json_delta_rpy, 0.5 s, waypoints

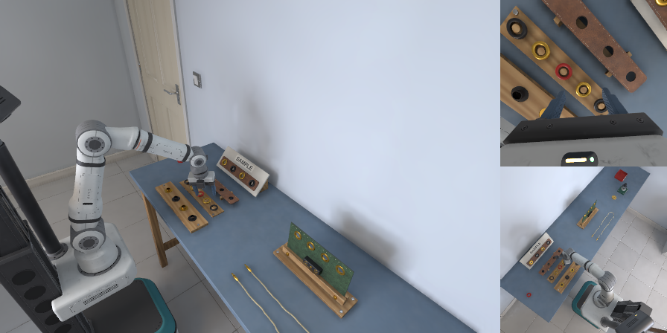R 545 -62 66, 16 8 -98, 75 -65 7, 70. Base. Camera 80 -942 883, 53 64 -56, 78 -63 2

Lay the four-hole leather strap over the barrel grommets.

{"arm": {"position": {"x": 78.8, "y": 45.8, "z": -3.0}, "rotation": {"roll": -4.5, "pitch": 7.5, "yaw": 34.4}}, "base": {"forward": -0.2, "left": 0.0, "turn_left": 0.0}}
